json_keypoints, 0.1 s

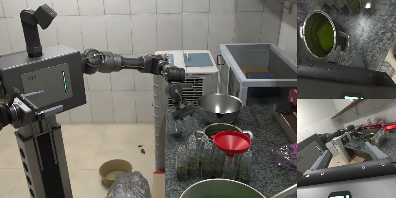R 398 -112 1275, -10 99 -7, 98 8 -17, 110. L 504 532 944, 46 16 -87, -64 -62 -45, 36. Camera 1372 -499 1728, -69 59 -42, 67 75 -3
{"right": {"points": [409.7, -231.5, 1283.4, 334.3, -117.8, 1286.4, 461.9, -106.9, 1263.7]}, "left": {"points": [449.2, 513.0, 1049.3, 486.2, 515.1, 931.9, 522.0, 549.6, 956.9]}}

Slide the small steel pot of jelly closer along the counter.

{"right": {"points": [410.4, -231.3, 1283.1, 335.0, -117.6, 1286.1, 462.5, -106.7, 1263.3]}, "left": {"points": [462.5, 517.7, 1025.0, 499.5, 519.6, 907.6, 535.3, 554.2, 932.6]}}
